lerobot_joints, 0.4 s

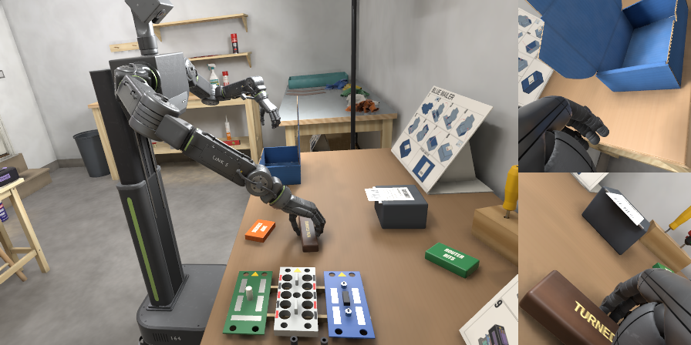R joints 75 58 -115 66 92 -9 8, 599 -431 875, 12 1 -99, 99 10 12, 35, tips 13 15 104, 18 62 105, 3 62 105, -10 62 102, -23 61 92. L joints 3 61 -6 123 -112 70 172, 422 281 993, -5 4 -100, -76 64 7, 59, tips 12 -3 104, 18 -75 105, 4 -75 105, -11 -76 102, -23 -76 91. Torso joints 814. Base. Camera 619 -1187 1360, -16 91 -38, 99 14 -10
{"right_j1.pos": 75.4, "right_j2.pos": 57.8, "right_j3.pos": -115.5, "right_j4.pos": 66.2, "right_j5.pos": 91.8, "right_j6.pos": -8.5, "right_j7.pos": 8.0, "right_grip.pos": 43, "right_thumb_x.pos": 13.2, "right_thumb_y.pos": 14.6, "right_thumb_z.pos": 104.4, "right_index_x.pos": 17.7, "right_index_y.pos": 61.6, "right_index_z.pos": 105.2, "right_middle_x.pos": 3.2, "right_middle_y.pos": 62.2, "right_middle_z.pos": 105.1, "right_ring_x.pos": -10.4, "right_ring_y.pos": 62.4, "right_ring_z.pos": 102.5, "right_little_x.pos": -23.5, "right_little_y.pos": 60.8, "right_little_z.pos": 91.7, "left_j1.pos": 3.2, "left_j2.pos": 60.7, "left_j3.pos": -6.5, "left_j4.pos": 122.9, "left_j5.pos": -112.0, "left_j6.pos": 70.5, "left_j7.pos": 172.1, "left_grip.pos": 74, "left_thumb_x.pos": 12.2, "left_thumb_y.pos": -3.4, "left_thumb_z.pos": 104.2, "left_index_x.pos": 17.5, "left_index_y.pos": -75.4, "left_index_z.pos": 105.4, "left_middle_x.pos": 3.7, "left_middle_y.pos": -75.4, "left_middle_z.pos": 104.9, "left_ring_x.pos": -10.6, "left_ring_y.pos": -76.4, "left_ring_z.pos": 102.3, "left_little_x.pos": -23.1, "left_little_y.pos": -76.4, "left_little_z.pos": 91.2, "t1.pos": 813.8, "forward.pos": 0.0, "left.pos": 0.0, "turn_left.pos": 0.0}

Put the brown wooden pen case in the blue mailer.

{"right_j1.pos": 81.6, "right_j2.pos": 61.8, "right_j3.pos": -116.4, "right_j4.pos": 72.6, "right_j5.pos": 84.1, "right_j6.pos": -13.0, "right_j7.pos": 15.3, "right_grip.pos": 24, "right_thumb_x.pos": 14.3, "right_thumb_y.pos": 42.6, "right_thumb_z.pos": 96.5, "right_index_x.pos": 17.5, "right_index_y.pos": 45.3, "right_index_z.pos": 101.7, "right_middle_x.pos": 3.8, "right_middle_y.pos": 53.4, "right_middle_z.pos": 103.0, "right_ring_x.pos": -10.3, "right_ring_y.pos": 57.4, "right_ring_z.pos": 101.7, "right_little_x.pos": -23.0, "right_little_y.pos": 58.3, "right_little_z.pos": 91.7, "left_j1.pos": 3.0, "left_j2.pos": 60.8, "left_j3.pos": -6.3, "left_j4.pos": 123.0, "left_j5.pos": -112.0, "left_j6.pos": 70.4, "left_j7.pos": 172.1, "left_grip.pos": 73, "left_thumb_x.pos": 12.2, "left_thumb_y.pos": -4.1, "left_thumb_z.pos": 104.2, "left_index_x.pos": 17.5, "left_index_y.pos": -75.3, "left_index_z.pos": 105.3, "left_middle_x.pos": 3.7, "left_middle_y.pos": -75.6, "left_middle_z.pos": 104.9, "left_ring_x.pos": -10.6, "left_ring_y.pos": -76.5, "left_ring_z.pos": 102.3, "left_little_x.pos": -23.4, "left_little_y.pos": -77.8, "left_little_z.pos": 90.7, "t1.pos": 813.9, "forward.pos": -0.1, "left.pos": 0.1, "turn_left.pos": 0.0}
